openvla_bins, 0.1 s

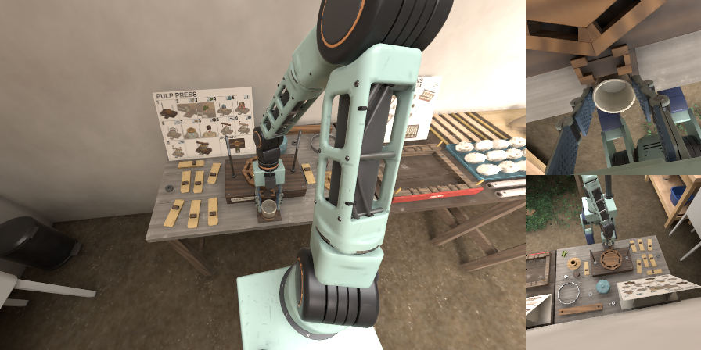R 22 111 701, 3 78 63, 99 -10 8, 56. Base. Camera 669, 0 -63 -78

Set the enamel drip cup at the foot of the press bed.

128 128 129 128 128 128 85 128 128 128
